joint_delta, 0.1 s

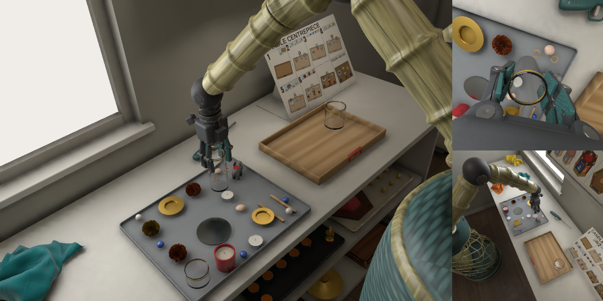R joints 135 -1 13 93 -13 -43 18, 797 -95 114, 0 0 -100, 4 -100 0, 56. Torso joints 606. Base. Camera 4 439 876, 64 -46 -61, -63 -77 -8

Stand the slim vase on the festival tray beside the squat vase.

R515502502500502486498494
